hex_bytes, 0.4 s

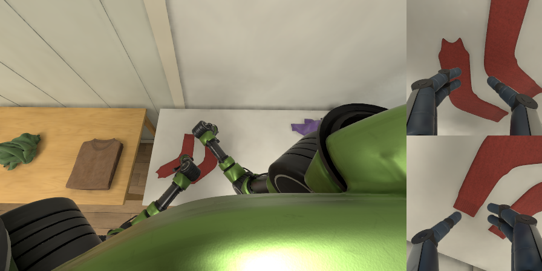R 46 842 386, 0 100 4, -80 3 -59, 46, tips 0 -32 146, 12 31 147, -12 31 147. L -93 853 201, 0 100 5, -47 -5 88, 46, tips 0 32 145, 12 -31 147, -12 -31 146. Base. Camera 955, 0 90 44, 100 0 0

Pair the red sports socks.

7D97CC9737CB840B8AA378008008008008008008008008007CC68B91F86082E73DA31800800800800800800800800800800800800
